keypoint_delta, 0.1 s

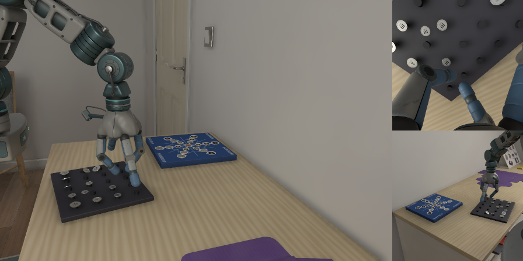R -186 332 727, 1 100 1, 88 -2 47, 13, tips 0 -16 158, 124 0 138, 0 16 158, -124 0 139. Base. Camera 403, 1 29 96, 100 -3 0

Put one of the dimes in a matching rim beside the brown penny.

R485500480500499500493500496t500500500i500500501m500500500r499500500 B500500500
